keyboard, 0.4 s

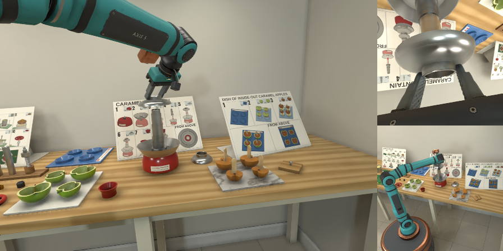R -134 38 752, -51 68 53, -72 0 -70, 52. Base. Camera 337, -1 21 98, 100 6 0

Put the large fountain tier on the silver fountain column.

> f20 x8
